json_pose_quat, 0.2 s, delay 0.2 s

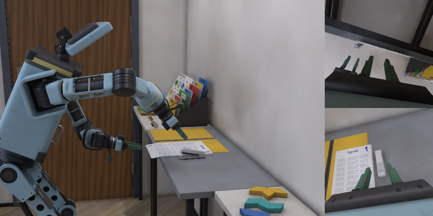R 662 -147 117, 63 4 -78, 6 -100 0, 46. L 460 -21 30, 98 0 -21, -2 100 -6, 32. Base. Camera 246 -1896 641, 17 96 -21, 98 -17 1
{"right": {"position": [0.662, -0.147, 0.117], "rotation": [0.011, -0.942, -0.026, -0.335], "gripper": 0.046}, "left": {"position": [0.460, -0.021, 0.030], "rotation": [0.630, -0.027, 0.776, -0.020], "gripper": 0.032}, "base": [0.000, 0.000, 0.000]}

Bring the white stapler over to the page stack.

{"right": {"position": [0.662, -0.147, 0.116]}, "left": {"position": [0.465, -0.027, 0.021], "rotation": [0.621, 0.203, 0.732, 0.195]}}
